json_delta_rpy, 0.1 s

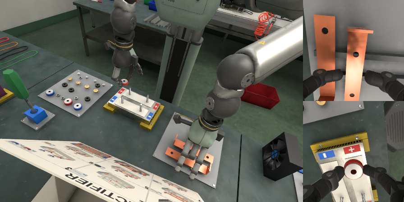R 483 -74 108, -1 0 -100, -99 14 1, 26, tips 0 -22 145, 23 84 143, 0 21 146, -23 84 143. L 584 267 36, 0 0 -100, -100 -1 0, 30, tips 0 25 129, 23 -102 129, 0 -22 131, -23 -103 129. Base. Camera 903 200 517, -66 -23 -72, -44 89 12

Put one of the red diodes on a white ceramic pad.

{"right": {"position": {"x": -0.3, "y": 22.9, "z": -0.5}, "grip": 0.09}, "left": {"grip": 0.24}}
